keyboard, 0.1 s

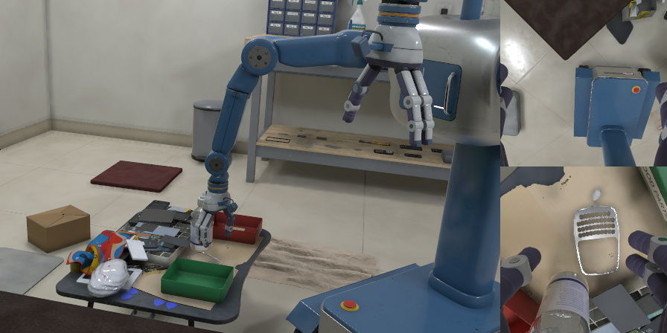R -55 684 1468, 2 100 0, -71 1 -71, 78, tips 0 -48 146, 12 47 147, -12 47 147. L 215 171 808, 0 100 0, -54 0 84, 126, tips 0 75 145, 12 -74 147, -12 -74 147. Camera 1025, 2 30 95, 100 -7 0

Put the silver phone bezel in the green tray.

R> a5 s3 q1 x1
